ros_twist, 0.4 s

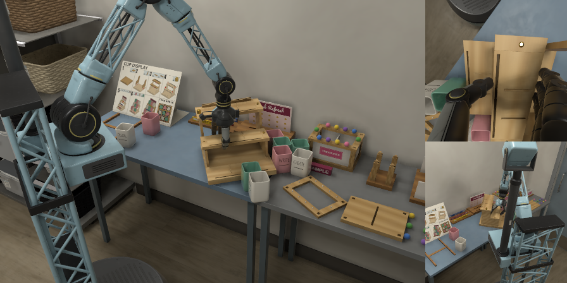R 627 -45 142, 0 2 -100, 40 91 1, 90, tips 0 -17 177, 30 96 176, 0 96 176, -30 96 176. Base. Camera -137 -1249 1020, 43 74 -52, 85 -52 -3

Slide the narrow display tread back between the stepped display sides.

twist: {linear: {x: 0.000, y: -0.001, z: -0.007}, angular: {x: 0.00, y: 0.00, z: 0.00}}
gripper: {position: 0.075}
thumb: {thumb_x: 0.000, thumb_y: 0.001, thumb_z: -0.003}
index: {index_x: 0.000, index_y: 0.000, index_z: 0.000}
middle: {middle_x: 0.000, middle_y: 0.000, middle_z: 0.000}
ring: {ring_x: 0.000, ring_y: 0.000, ring_z: 0.000}
cmd_vel: {linear: {x: 0.000, y: 0.000}, angular: {z: 0.000}}
